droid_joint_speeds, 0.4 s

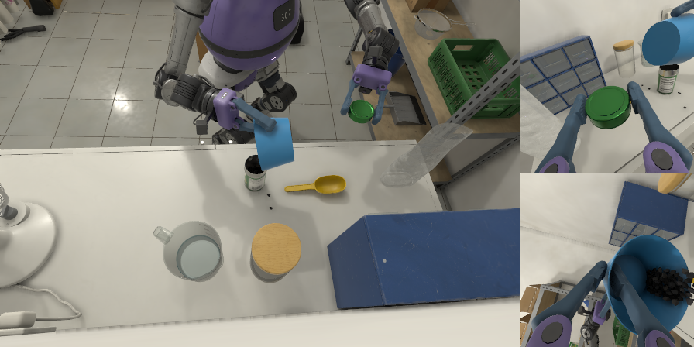R joints -1 33 39 119 -102 47 63, 492 -484 251, 97 21 8, 7 3 -100, 3. L joints 65 -11 -57 58 -108 29 -23, 608 -262 201, 37 -91 -21, -93 -38 0, 63. Torso joints 160. Camera 696 -781 742, -26 37 -89, 75 66 5

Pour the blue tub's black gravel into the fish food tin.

[0.07, 0.13, -0.02, -0.11, 0.01, 0.12, 0.24, 1.00, 0.00, 0.00, 0.00, 0.00, 0.00, 0.00, 0.00, 0.46, 0.000]
